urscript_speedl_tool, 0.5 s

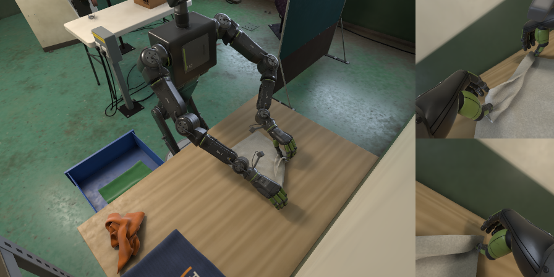R 261 1010 518, 47 84 -28, 58 -53 -62, 31, tips 15 26 125, 21 72 127, 4 72 126, -14 73 124, -30 74 112. L 327 1010 746, 24 85 -46, -59 51 63, 26, tips 15 -28 124, 23 -70 127, 4 -69 127, -14 -73 123, -30 -75 111. Base. Camera 1849, -3 76 65, 100 5 0

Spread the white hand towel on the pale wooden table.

speedl(in_tool([0.001, 0.003, -0.012, 0.05, 0.00, 0.01]), a=5) # right
rq_move(103) # right
set_thumb([0.000, -0.001, 0.000]) # right
set_index([0.000, -0.003, -0.002]) # right
set_middle([0.000, 0.002, -0.002]) # right
set_ring([0.004, 0.002, -0.004]) # right
set_little([0.001, 0.005, -0.003]) # right
speedl(in_tool([0.000, -0.007, -0.010, -0.08, 0.00, -0.01]), a=5) # left
rq_move(73) # left
set_thumb([0.000, 0.027, -0.004]) # left
set_index([-0.001, -0.004, -0.001]) # left
set_middle([-0.001, -0.011, -0.002]) # left
set_ring([0.002, 0.000, -0.002]) # left
set_little([0.001, -0.002, 0.001]) # left
set_base([0.000, 0.000, 0.000])
